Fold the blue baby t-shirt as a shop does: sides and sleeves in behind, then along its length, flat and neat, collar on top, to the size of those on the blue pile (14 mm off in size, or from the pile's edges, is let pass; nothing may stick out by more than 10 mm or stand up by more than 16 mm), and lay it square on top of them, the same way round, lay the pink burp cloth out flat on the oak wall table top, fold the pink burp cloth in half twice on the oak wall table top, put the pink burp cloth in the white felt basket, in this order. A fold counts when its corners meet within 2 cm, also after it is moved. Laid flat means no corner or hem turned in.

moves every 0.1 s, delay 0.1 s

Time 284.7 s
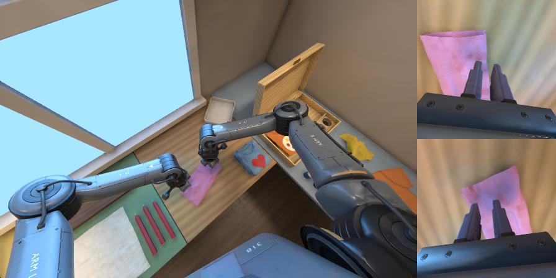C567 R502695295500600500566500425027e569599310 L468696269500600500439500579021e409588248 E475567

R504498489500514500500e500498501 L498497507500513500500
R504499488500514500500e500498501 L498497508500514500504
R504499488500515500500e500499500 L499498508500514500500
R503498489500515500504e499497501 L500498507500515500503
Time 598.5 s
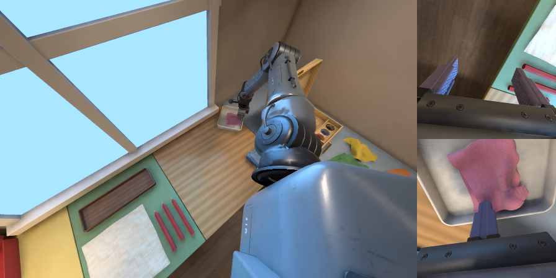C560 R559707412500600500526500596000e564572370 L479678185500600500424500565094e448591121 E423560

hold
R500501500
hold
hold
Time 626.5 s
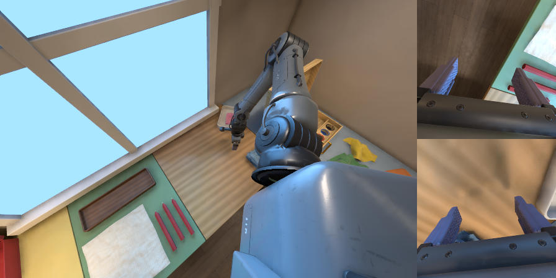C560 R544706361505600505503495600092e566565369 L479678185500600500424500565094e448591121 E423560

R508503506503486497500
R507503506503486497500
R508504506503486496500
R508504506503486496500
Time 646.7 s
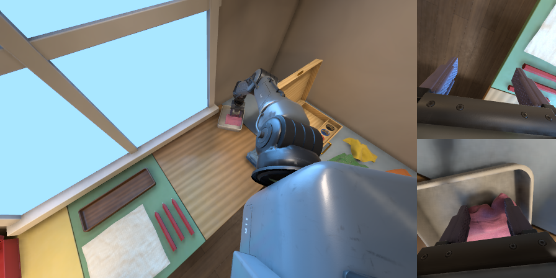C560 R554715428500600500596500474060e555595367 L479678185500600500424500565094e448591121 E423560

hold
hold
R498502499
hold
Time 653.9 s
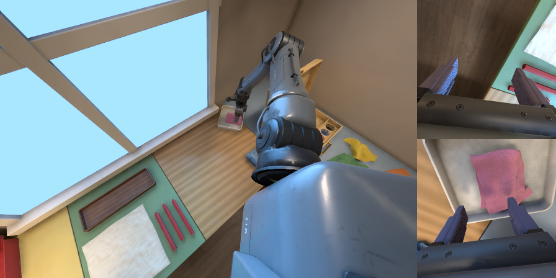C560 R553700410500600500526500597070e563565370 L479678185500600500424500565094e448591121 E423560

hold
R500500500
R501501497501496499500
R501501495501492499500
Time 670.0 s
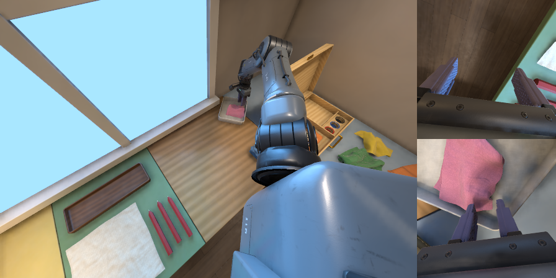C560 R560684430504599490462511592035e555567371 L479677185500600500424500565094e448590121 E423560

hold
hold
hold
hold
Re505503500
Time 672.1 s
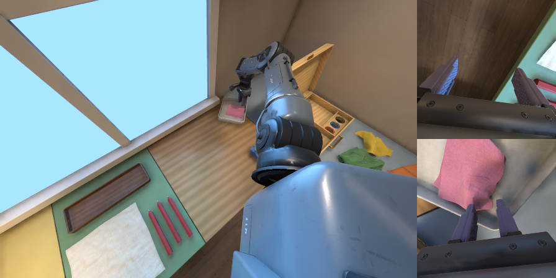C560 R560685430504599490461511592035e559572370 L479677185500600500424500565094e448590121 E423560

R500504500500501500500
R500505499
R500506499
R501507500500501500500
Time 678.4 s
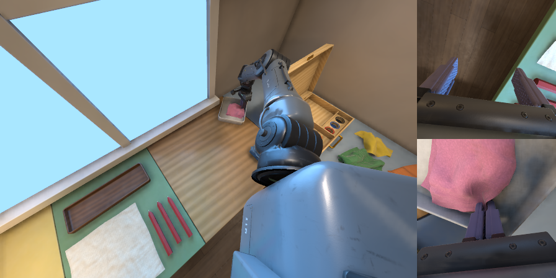C560 R563693429504599490465511593007e559578370 L479677185500600500424500565094e448590121 E423560

hold
hold
hold
R499501497500501500500
R499498497500502501500
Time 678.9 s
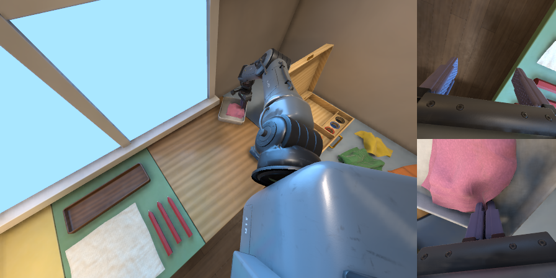C560 R563693428504599490465510593007e559577370 L479677185500600500424500565094e448590121 E423560

R499496498501503501500
R500494499501504500500
R499493499501504500500
R499491499502504501500
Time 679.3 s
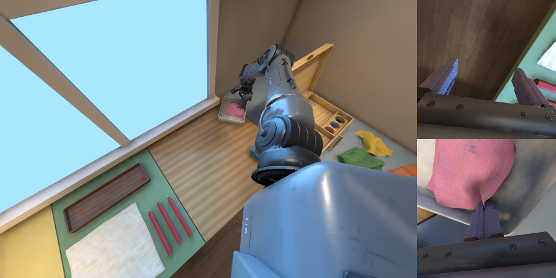C560 R563690428503600492471509595004e561572370 L479677185500600500424500565094e448590121 E423560

R499491499502505501500
R500490499502506500490
R499490499501506500500
R499490499501506501500
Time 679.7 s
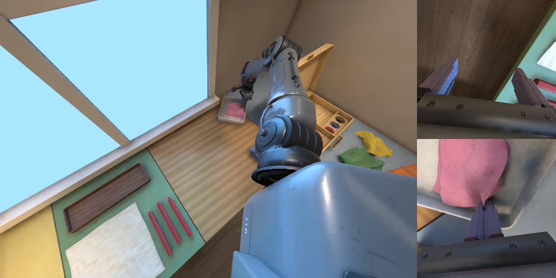C560 R562686427502600494479506598004e563566370 L479677185500600500424500565094e448590121 E423560

R499490498502506501500
R499490497502507500500
R499491497501507500500
R498491497501507500500
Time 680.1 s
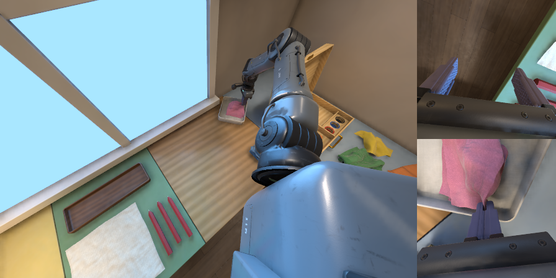C560 R562682426501600497487503599004e565562369 L479677185500600500424500565094e448590121 E423560

R498491496501506500500
R498492496501506500500
R498494496501505500500
R498494497501505500500
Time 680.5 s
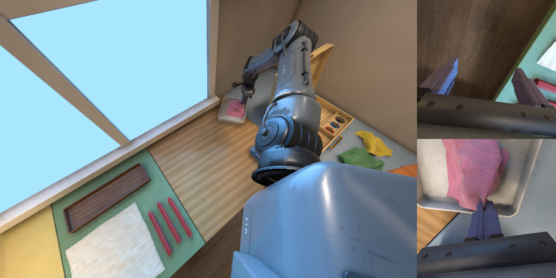C560 R561678424500600499497501600004e568556367 L479677185500600500424500565094e448590121 E423560

R498495497501504501500
R498496498501503500500
R499497499
R500499499500501500500
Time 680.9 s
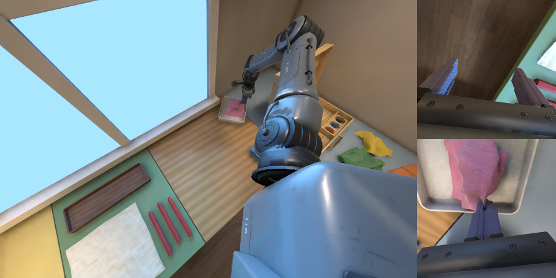C560 R560676423500600500502500600004e569554367 L479677185500600500424500565094e448590121 E423560

hold
hold
R500501501500501500500
R501502502501502500500
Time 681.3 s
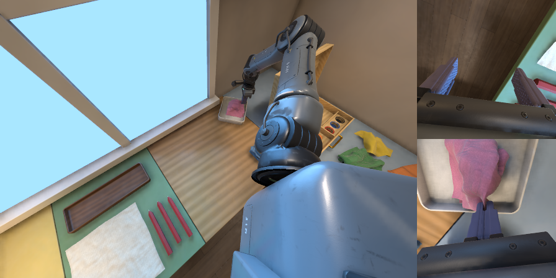C560 R560676423500600500502500600004e569554367 L479677185500600500424500565094e448590121 E423560

R502503503501503500500
R503503503501503500500
R503503504502503500500
R503503505502504500500
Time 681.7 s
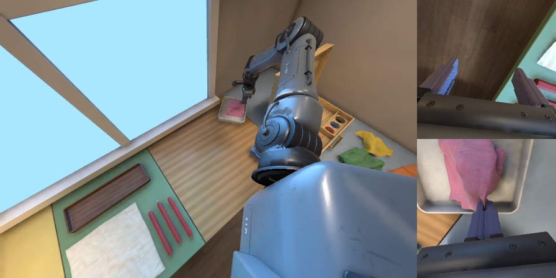C560 R561678424500600501507499600004e569555367 L479677185500600500424500565094e448590121 E423560

R503504505502504500500
R503504505502504500500
R503504504502504500500
R502504504502504499500
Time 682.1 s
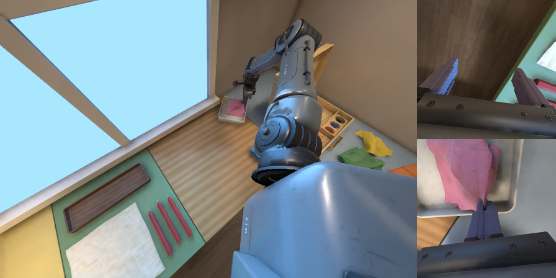C560 R563679427500600504513496599004e569556367 L479677185500600500424500565094e448590121 E423560

R503504504501504499500
R503503504501504500500
R502502503501503500500
R502502502501502500500
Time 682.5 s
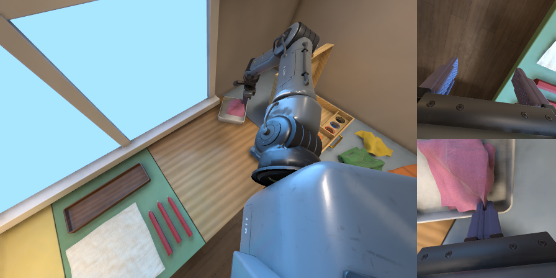C560 R564681428501600506518494598004e569558368 L479677185500600500424500565094e448590121 E423560

hold
hold
hold
R500502501501501500500
R500504502
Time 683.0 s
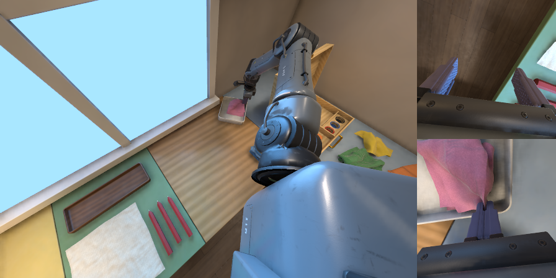C560 R564681429501600507519493598004e569558368 L479677185500600500424500565094e448590121 E423560

R501505503502502500500
R501506503502502499500
R501508503502502499500
R500508503502502500500
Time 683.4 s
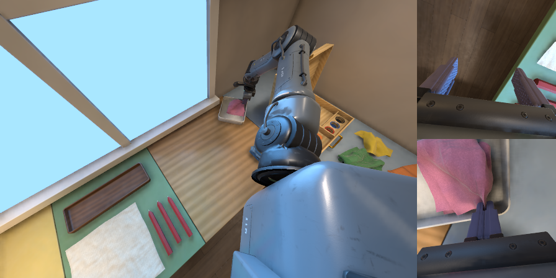C560 R564684430502600509522491597004e568560368 L479677185500600500424500565094e448590121 E423560

R500508503502502500500
R501509502502502499500
R500509502502502499500
R500509502
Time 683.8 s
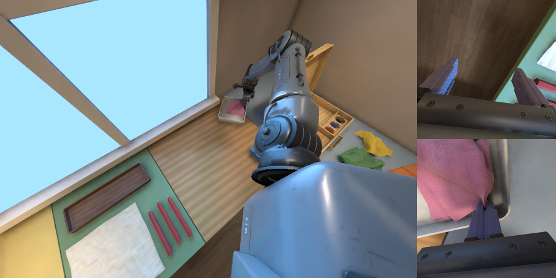C560 R565688431503599512524488596004e567563369 L479677185500600500424500565094e448590121 E423560

R500508501501501500500
R500507501
R500507501
R498507500
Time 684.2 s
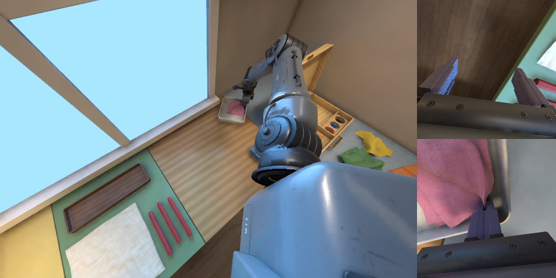C560 R565691432504599513526486596004e565565369 L479677185500600500424500565094e448590121 E423560

hold
hold
R499502499
hold
hold
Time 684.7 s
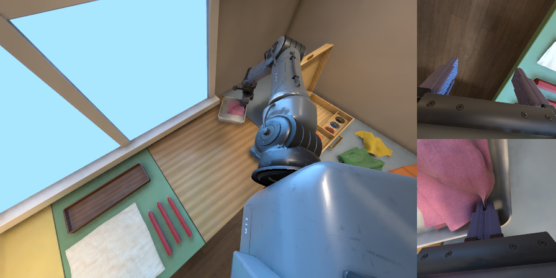C560 R565692432504599513526486596004e565567369 L479677185500600500424500565094e448590121 E423560

hold
R499501498500500500516
hold
hold
hold
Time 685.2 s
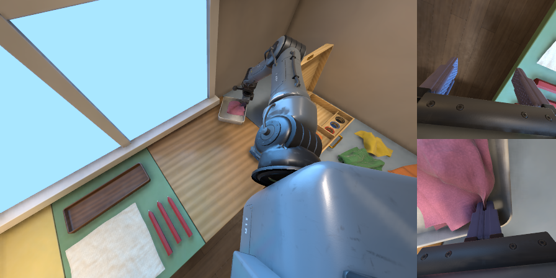C560 R565692432504599513526486596004e565567369 L479677185500600500424500565094e448590121 E423560

R499500499
R499499498
R499497499
R500495500
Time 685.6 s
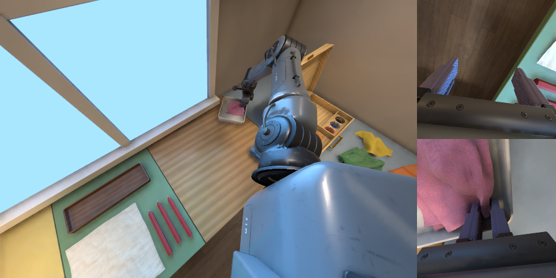C560 R565692431504599513526486596020e565566369 L479677185500600500424500565094e448590121 E423560

R500493500
R500491500
R500490500
R499490500500500500504
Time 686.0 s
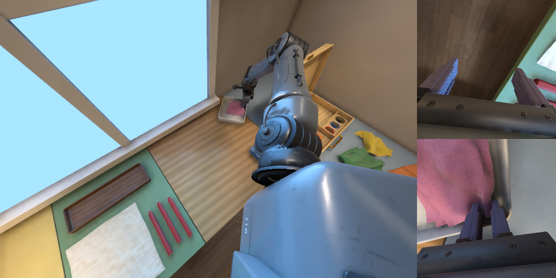C560 R564688431504599513526486596020e567563369 L479677185500600500424500565094e448590121 E423560

R499490499
R498489498499500500514
R497489497498500501500
R496488497497500501510
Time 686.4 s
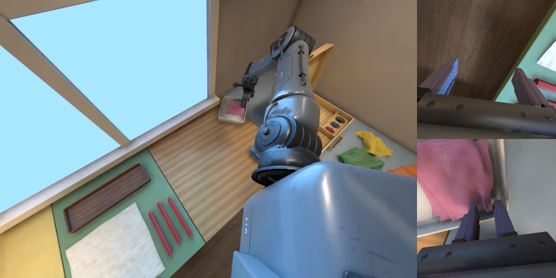C560 R564684431504599513526487596034e568560368 L479677185500600500424500565094e448590121 E423560

R495489495496500501500
R494491494496500501508
R493492493496500501500
R493494492497500501508
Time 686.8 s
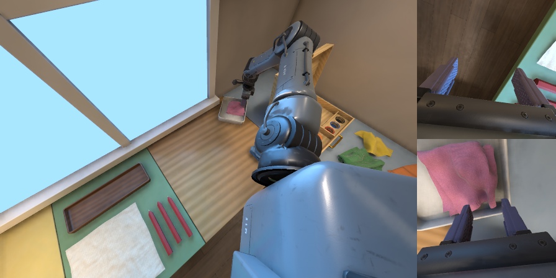C560 R561679428502600507526493596052e569556367 L479677185500600500424500565094e448590121 E423560

R493495491497500501500e505497498
R494496491497500501506
R494497491497500501500
R495498491498500500504
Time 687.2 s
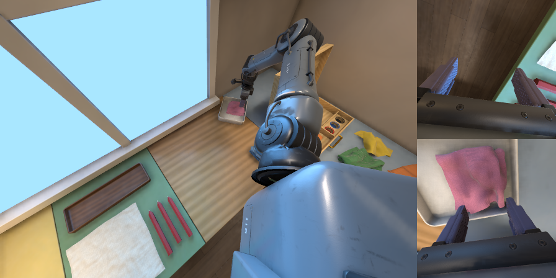C560 R558677424500600503526497597066e570555367 L479677185500600500424500565094e448590121 E423560

R495499492498500500500
R496500494
R498500496
hold
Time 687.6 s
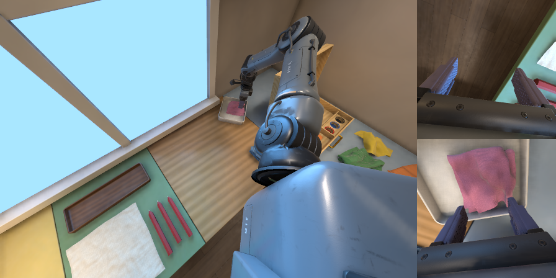C560 R557677421500600500526500597070e571554366 L479677185500600500424500565094e448591121 E423560

hold
hold
R500500497500497500500
R501500494501493499503
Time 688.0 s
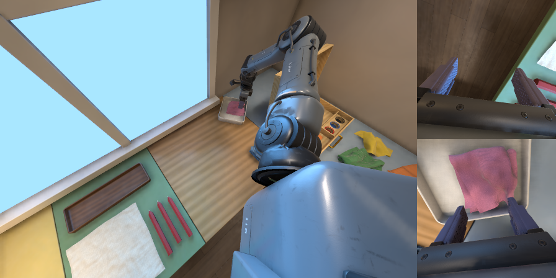C560 R556677421500600500524500597070e571554366 L479677185500600500424500565094e448590121 E423560

R502500492501490499500
R502500492501489499504
R502500491502489499500
R501501490502489499500
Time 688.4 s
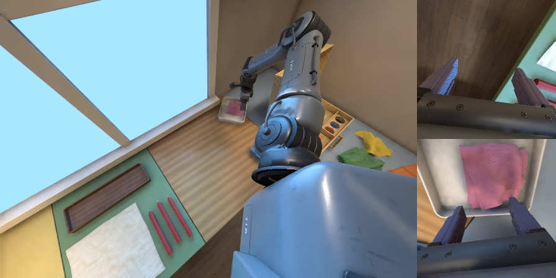C560 R557677417502600503508497600074e572550365 L479677185500600500424500565094e448590121 E423560

R502501489502488499500
R502501489502487498503
R502501488502486498500
R501501488502486499500
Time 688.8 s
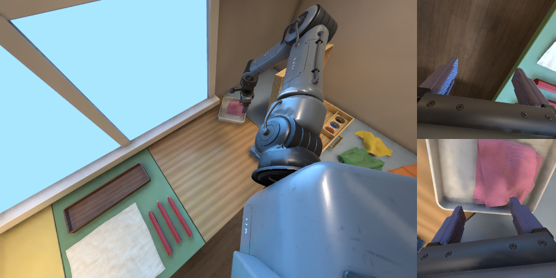C560 R558677412503600506488494599077e572547364 L479677185500600500424500565094e448590121 E423560

R502501487502486498500
R502501487502486498504
R502501486502485499500e505494496
R502502486502485499500
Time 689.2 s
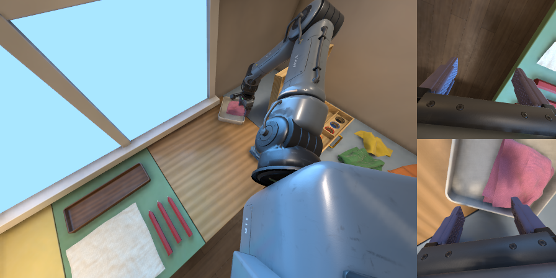C560 R559677407504599510469492595081e573544363 L479677185500600500424500565094e448590121 E423560

R501502486503485498500
R501502486503485497503
R502502485502485496500
R502502485502485495500
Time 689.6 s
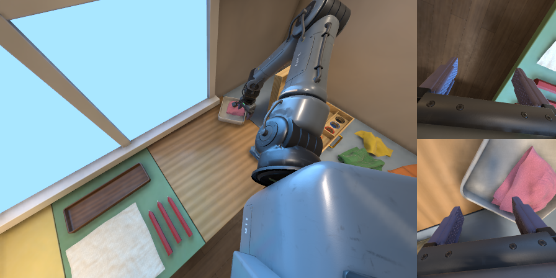C560 R559678400505599515448489585084e574541362 L479677185500600500424500565094e448590121 E423560

R501502486503486495500
R501503486503486496500
R501504486503486496500
R501504486503486496504
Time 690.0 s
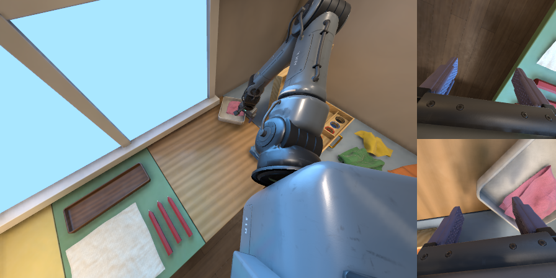C560 R560679394507598521429491570084e572540362 L479677185500600500424500565094e448590121 E423560

R500504486503487496500
R501504486502487496500
R501504486502488496500
R501504488502488496500
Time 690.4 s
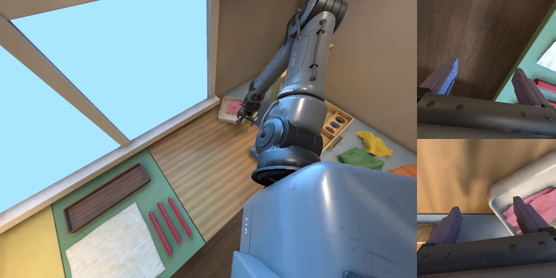C560 R560681388509596526416493554088e571540362 L479677185500600500424500565094e448590121 E423560

R500504488502489496500
R500503488502490497500
R500503490502491497500
R500503492502492497503e491502504
